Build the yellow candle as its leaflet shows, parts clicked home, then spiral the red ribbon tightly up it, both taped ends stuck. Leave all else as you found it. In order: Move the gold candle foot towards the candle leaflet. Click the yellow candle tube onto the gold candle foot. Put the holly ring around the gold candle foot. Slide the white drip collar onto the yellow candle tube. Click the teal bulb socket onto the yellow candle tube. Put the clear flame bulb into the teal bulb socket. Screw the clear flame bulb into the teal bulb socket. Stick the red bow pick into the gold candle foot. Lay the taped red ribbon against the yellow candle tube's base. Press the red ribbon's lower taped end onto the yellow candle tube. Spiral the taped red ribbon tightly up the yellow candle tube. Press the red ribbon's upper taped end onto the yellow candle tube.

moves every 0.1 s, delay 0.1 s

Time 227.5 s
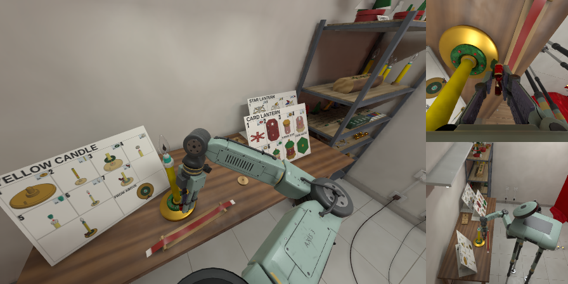C536 R475619320478595479569500427018e569586302

R500505500
R500506500
R500506500e502499498
R500506500e502500498
R500505500
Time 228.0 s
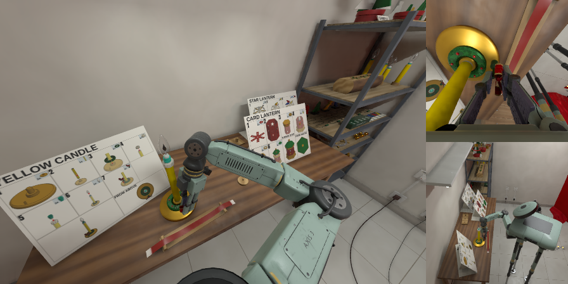C536 R475622320478595479569500428018e570587301

R500504500
R500503500
hold
hold
R500500500500500500500
hold
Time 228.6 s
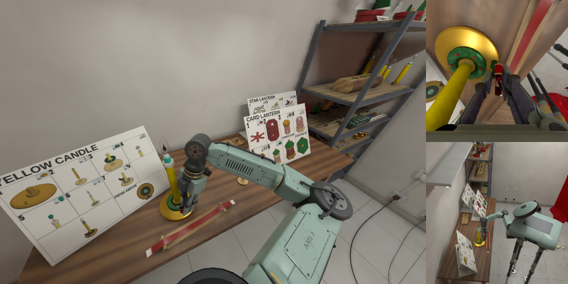C536 R475623320477595479569501428018e570588301

hold
hold
R500500501500500500526
hold
hold
hold
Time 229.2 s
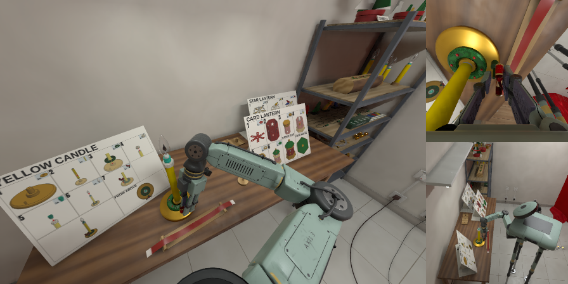C536 R475623321477595480569501428029e570588301

hold
hold
hold
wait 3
R500498499
R500491499499500500500
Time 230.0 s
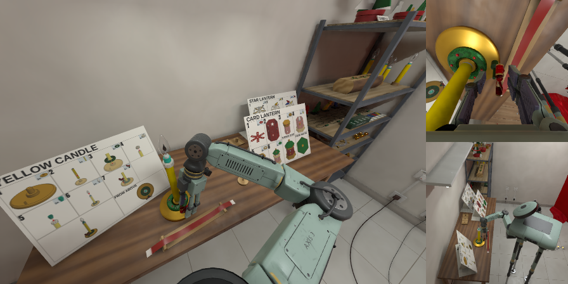C536 R475623320477595480569501428044e570588301

R501482500
R504473501501497499500
R508471502502493499500e500482502
R512479503503489500500e502487499
R515489504504485500500
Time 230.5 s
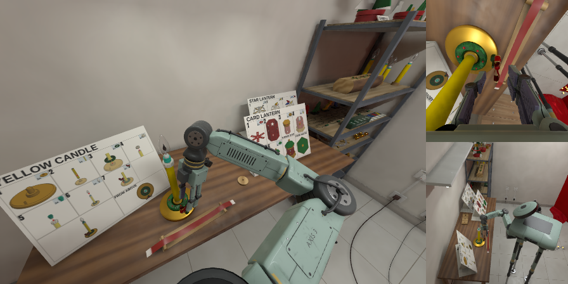C536 R478610321480596480576502435044e570581301

R517494504505483500500e508484489
R518495505506483500500e511472483
R519495504506483499500e510478484
R519497505506482499500e508482485
R519499506505482499500e508484485
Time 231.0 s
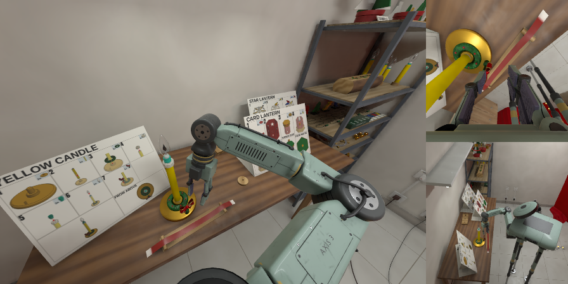C536 R488608323487598485593507463044e574572294

R519501505505482499500e508492486
R519503505505482499500e507490485
R519505505505482499500e506493486
R518508505505482498500e506495487
R519511506504482498500e507493485
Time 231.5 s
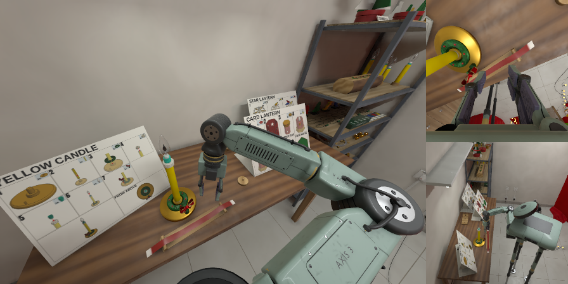C536 R498610326493599490600507497044e578568286

R520513505504482498500e507498485
R519515505504482498500e507510489
R519517505504482498500e507516490
R519517506504482498500e506513489
R519518505504482497500
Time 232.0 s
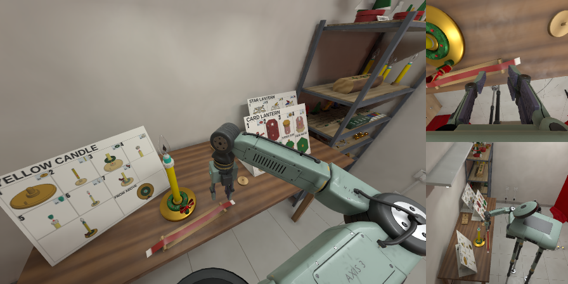C536 R509619329499600496595503531044e582572279

R518517505504483497500
R513512504503487498500
R508507503502492499500
R504504501501496499500
R502502500500498499500
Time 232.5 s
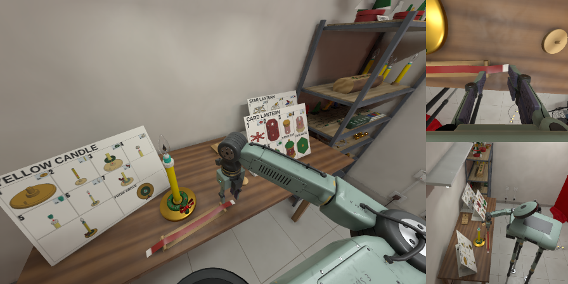C536 R515624331502600500586498550044e584576275

R501501500500499500500
hold
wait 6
R500500500500500500516
R499501500499500503500
R498503499497500506500
